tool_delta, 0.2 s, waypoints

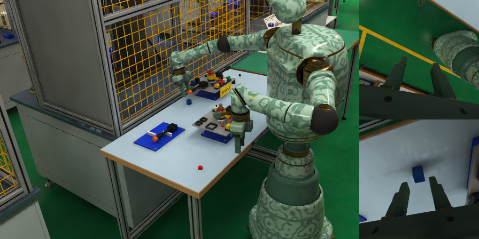R -24 923 1973, 22 96 -19, 65 0 76, 36. L 172 780 1168, 0 100 0, 38 0 92, 43. Base. Camera 990, -3 49 87, 100 7 0

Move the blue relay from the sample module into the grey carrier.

R498499517501500500500 L500500500 B500500500
